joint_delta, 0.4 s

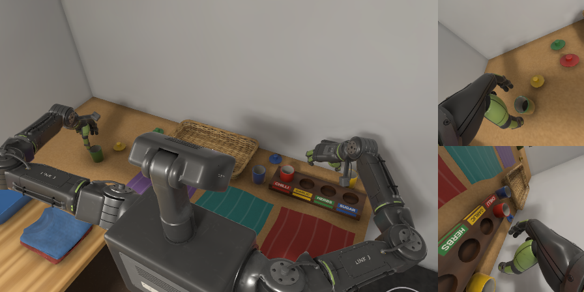R joints 77 41 -69 79 97 -59 -70, 612 -152 109, 48 1 -88, -3 100 -1, 70, tips 15 4 125, 24 89 126, 7 89 126, -10 40 66, -21 39 60. L joints 54 110 -66 89 92 -45 17, 333 683 112, 0 0 -100, -85 -52 0, 72, tips 15 -3 124, 24 -90 126, 6 -90 125, -10 -40 66, -21 -39 60. Torso joints 331. Base. Camera -290 -307 971, 63 41 -66, 51 -86 -5

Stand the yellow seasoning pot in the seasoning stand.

R496503539373552444361501t500500500i500500500m500499500r500500500l500500500 L500500500500500500500501t500500500i500500500r500500500l500500500 B500500500
